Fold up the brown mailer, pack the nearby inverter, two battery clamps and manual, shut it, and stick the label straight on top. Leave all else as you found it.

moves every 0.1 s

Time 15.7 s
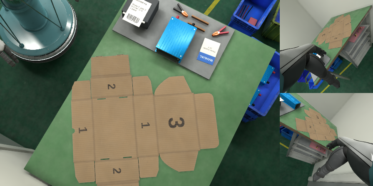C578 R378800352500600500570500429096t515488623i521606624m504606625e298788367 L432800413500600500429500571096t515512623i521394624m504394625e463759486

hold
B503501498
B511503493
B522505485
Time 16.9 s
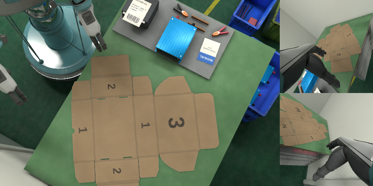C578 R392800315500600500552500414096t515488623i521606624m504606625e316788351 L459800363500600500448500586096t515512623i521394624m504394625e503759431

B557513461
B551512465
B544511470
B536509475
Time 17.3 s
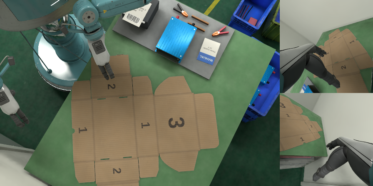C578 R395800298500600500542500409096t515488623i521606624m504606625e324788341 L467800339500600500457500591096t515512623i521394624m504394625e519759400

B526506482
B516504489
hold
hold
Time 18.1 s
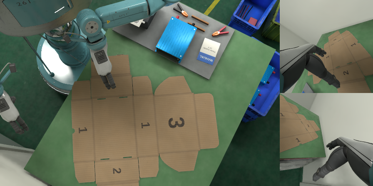C578 R396800294500600500540500408096t515488623i521606624m504606625e326788338 L468800332500600500460500592096t515512623i521394624m504394625e523759389

hold
R500501500 L500501500e498507502
R500506500e504509503 L500505499e490533508
R500511500e507518505 L499511500e480558513
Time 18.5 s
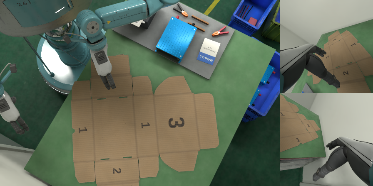C578 R396802294500600500540500408096t515488623i521606624m504606625e327790338 L468801332500600500460500592096t515512623i521394624m504394625e521765391

R500512500e509521505 L500513501e473565515
R500507500e508516504 L500508500e469555514
Re506507503 L500502500e476534510
L500500501e488513505
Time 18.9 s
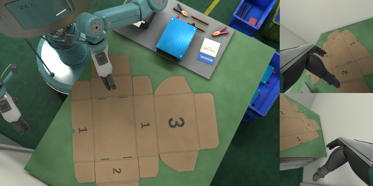C578 R396804294500600500540500408096t515488623i521606624m504606625e330796340 L468804332500600500460500592096t515512623i521394624m504394625e510787396

hold
hold
hold
Le492508502
Le478520507
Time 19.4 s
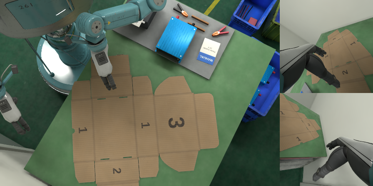C578 R396804294500600500540500408096t515488623i521606624m504606625e330796340 L468804332500600500460500592096t515512623i521394624m504394625e508789397

Le467527510
Le462526510
L500500499e460524509
L500500499e457521508
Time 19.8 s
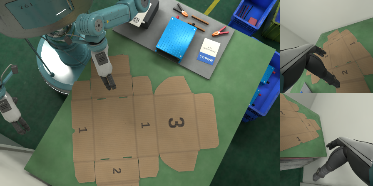C578 R396804294500600500540500408096t515488623i521606624m504606625e330796340 L468804332500600500460500592096t515512623i521394624m504394625e493800401

Le455518507
Le454514507
Le466509505
hold
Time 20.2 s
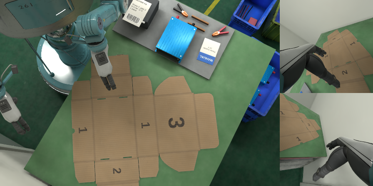C578 R396804294500600500540500408096t515488623i521606624m504606625e330796340 L468804332500600500460500592096t515512623i521394624m504394625e475806404

hold
L500500500
hold
R501501500500499500500 L501501502500499500500
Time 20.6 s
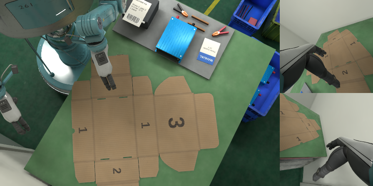C578 R396804294500600500540500408096t515488623i521606624m504606625e330796340 L468804332500600500460500592096t515512623i521394624m504394625e474807404

R509507498502493499500 L507507509501494503500e503502509
R518514497503487498500 L513513516502488506500e511503517
R522517496503484498500 L516517518503486508500e519502521
R522518496503483498500 L515519518503486508500e522500523
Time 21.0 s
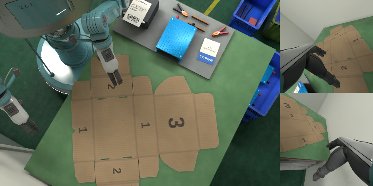C578 R402809293501600504554502416096t515488623i521606624m504606625e331796340 L472809338492600502448494585096t515512623i521394624m504394625e479807410

R520519496504483498500 L513522516503486507500e516500524
R518521497504483498500 L511524514503485507500e504502524
R516523497504483497500 L510526512503485508500e495504522
R515524497504483497500 L509527510502486508500
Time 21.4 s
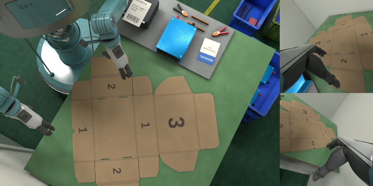C578 R410818292503599510574505433096t515488623i521606624m504606625e333796338 L477819344480598503432484571096t515512623i521394624m504394625e481808420

R513525497503484498500 L508528509503486507500
R512525498503484498500 L507528507503485507500e495501515
R511526498504483498500 L506529506503485507500e502499514
R509526498504483498500 L505528507502487507500e499500513
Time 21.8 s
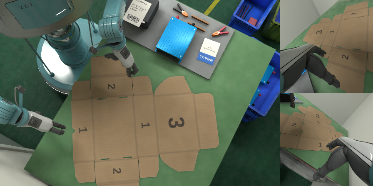C578 R415829291502599517589506454096t515488623i521606624m504606625e337795335 L480831348469595502420473554096t515512623i521394624m504394625e479809427

R508527498503484498500 L503517504501492504500e496501508
R508525499503485498500
R505515499502490498500 L500500500
L500500500500500500500
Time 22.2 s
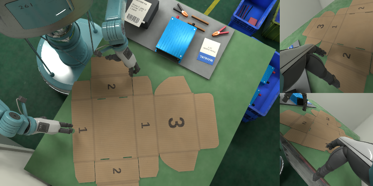C578 R419839291501598522596505474096t515488623i521606624m504606625e342795332 L480836349465594500418469548096t515512623i521394624m504394625e478809429

R500500500
hold
R500503500 L500502500
R499514500 L501513500
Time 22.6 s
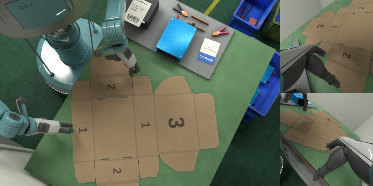C578 R419840291501598521596505474096t515488623i521606624m504606625e342795332 L480836349465594500418469548096t515512623i521394624m504394625e478809429

R499524500 L502524501
R501521500 L500522499
R504513500 L497513496
R506506500 L494505494
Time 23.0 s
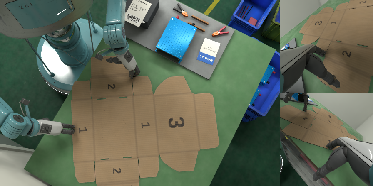C578 R419847291501598521596505474096t515488623i521606624m504605625e344796334 L480844348465594500418469548096t515512623i521394624m504394625e477809431

R507502500 L492502494
R506502501m500503500 L494501495
Rm500504500
Rm500506500 Lm502501501
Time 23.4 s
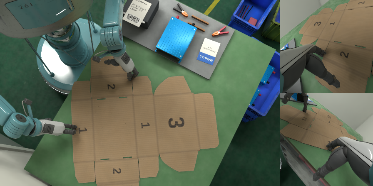C578 R421848291502598521596504473096t515488623i521606624m504602626e345796334 L478844346466594500417470547096t515512623i521394624m502393625e476809430

Rm500507500 Lm503501501
R499502504501499501500m501508499 L500502500500502501500
R490503518501497501500m501509499 L505502502500506501500
R481503535501495501500m501509499 L509502505500510501500m503501500
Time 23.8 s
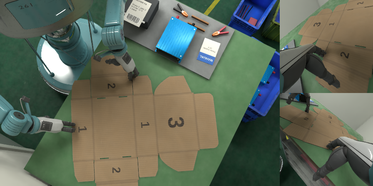C578 R418848295501598520597504475096t515488623i521606624m501609625e342797335 L480844347467594502419471551096t515512623i521394624m503395626e477809430

R478502545501493501500m503504500 L511502506500512502500m503499500
R478502548502493501500 L511501504500512502500
R480502549502492501500m505501500 L510501499500513501500
R482502549502492501500m505501500 L508502496501514501500m503499500
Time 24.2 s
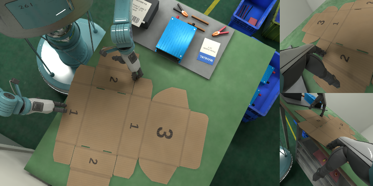C578 R408848314499598520598504483096t515488623i521606624m502608625e328798345 L485844348467594507429471564096t515512623i521394624m503395625e484807433

R484502550502492501500m505501500 L506502494501514502500m504498500
R485502550502491501500m505502500 L503502491500515502500
R488502551502491501500 L500502487500516502500
R490501550501491501500 L496502484500516501500
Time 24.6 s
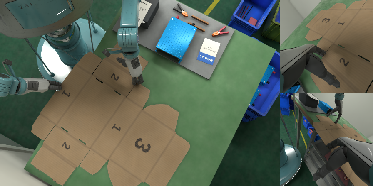C578 R402848334497598520600504494096t515488623i521606624m506605626e317797354 L487844344469594514444470577096t515512623i521394624m505394625e490806429

R492501550501491501500m502504499e487498521 L492502481501517501500m503499501
R494500549501491501500 L487502478501518502500m502499501
R497500542501492501500m500504499 L484502478501516502500
R499500533501493500500m500504499 L483503481501513501500m501499501
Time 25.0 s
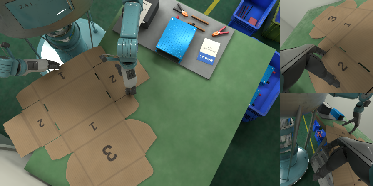C578 R400848353494598520600505506096t515488623i521606624m507607625e312796363 L482844335473594521462470588096t515512623i521394624m506394625e493804420

R500500519501496500500m499504499 L488503489501508501500m500499501
Rm499503499
Rm498502500 L498503500m500498500
hold
R500500500m498501500 L497503501
